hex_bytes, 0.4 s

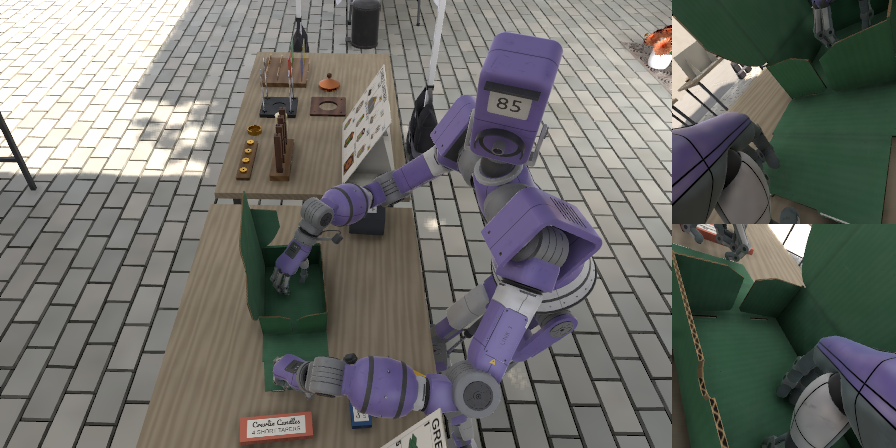R -104 1090 948, -1 100 0, -71 0 -70, 43, tips 15 17 125, 21 75 126, 4 76 125, -13 77 122. L -87 1096 642, -7 100 6, 76 9 -64, 28, tips 16 -17 107, 16 -76 108, 6 -44 74, -10 -40 66. Base. Camera 1108, 1 67 74, 100 -1 0

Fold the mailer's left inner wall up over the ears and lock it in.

80080080080080080089580080080080C80D7FD8008008008008008007ED7F5803800800800B48800800800800800800800800800800800800800800800
